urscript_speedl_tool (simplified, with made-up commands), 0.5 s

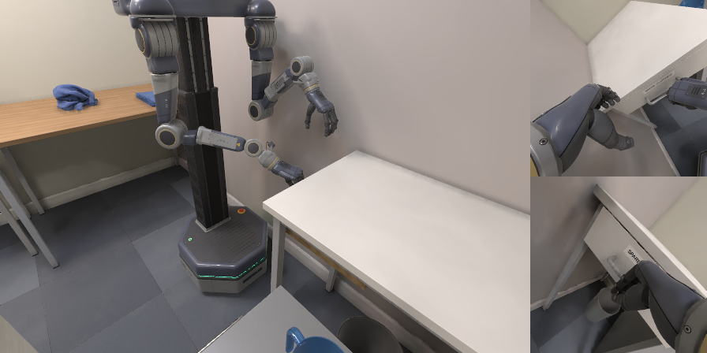R 131 566 791, 29 95 -10, 91 -31 -29, 0, tips 15 41 124, 21 51 126, 4 50 125, -11 45 119, -27 52 109. L 203 361 905, 0 100 0, -67 0 74, 78, tips 15 0 124, 21 -93 125, 4 -93 125, -13 -94 122, -27 -95 107. Base. Camera 1313, 1 54 84, 100 -1 0

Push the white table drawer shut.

right: speedl(in_tool([0.016, -0.045, -0.036, 0.01, 0.00, 0.01]), a=5)
right: rq_move(255)
right: set_thumb([0.001, -0.010, 0.002])
right: set_index([0.000, 0.014, 0.003])
right: set_middle([0.000, 0.010, 0.002])
right: set_ring([-0.001, 0.010, -0.001])
right: set_little([0.001, 0.009, -0.001])
left: speedl(in_tool([0.000, -0.001, 0.000, 0.00, 0.00, 0.00]), a=5)
left: rq_move(48)
left: set_thumb([0.000, 0.000, 0.000])
left: set_index([0.000, 0.000, 0.000])
left: set_middle([0.000, 0.000, 0.000])
left: set_ring([0.000, 0.000, 0.000])
left: set_little([0.000, 0.000, 0.000])
set_base([0.000, 0.000, 0.000])
